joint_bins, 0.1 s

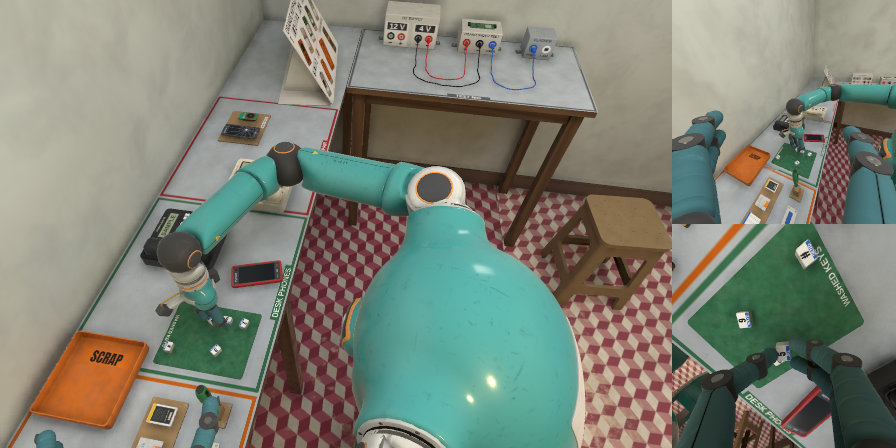R joints 101 35 -66 93 -96 96 -73, 478 2 51, -1 0 -100, 88 -47 -1, 12, tips 0 -15 145, 12 13 147, -12 14 146. L joints 42 63 63 129 -60 87 -91, 326 286 421, 57 -81 -17, -82 -55 -14, 126, tips 0 75 145, 12 -74 147, -12 -74 147. Torso joints 412. Base. Camera 103 334 879, 18 -61 -77, -96 -29 0

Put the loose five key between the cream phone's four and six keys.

127 140 133 133 133 132 147 0 128 128 128 128 128 128 128 128 128 128 128 128 128 128 128 128 255 128 128 128 128 128 128 128 128 128 128 128 128 128
